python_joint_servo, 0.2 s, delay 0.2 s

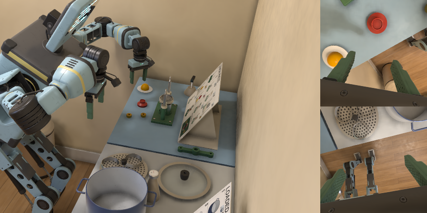R joints 150 52 -85 118 -59 106 -108, 385 -226 329, 0 0 -100, 0 -100 0, 110. L joints 125 81 -93 121 92 -92 -4, 406 402 130, 0 0 -100, -70 -72 1, 67. Torso joints 369. Base. Camera 791 -1416 1132, -12 84 -53, 98 19 9
right.servo_j([2.617, 0.901, -1.477, 2.056, -1.028, 1.847, -1.893])
right.gripper.move(0.110)
left.servo_j([2.183, 1.416, -1.615, 2.109, 1.613, -1.606, -0.077])
left.gripper.move(0.067)
torso.move(0.369)
base.move(0.000, 0.000, 0.000)

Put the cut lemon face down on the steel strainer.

left.servo_j([2.101, 1.534, -1.610, 1.920, 1.570, -1.545, -0.385])
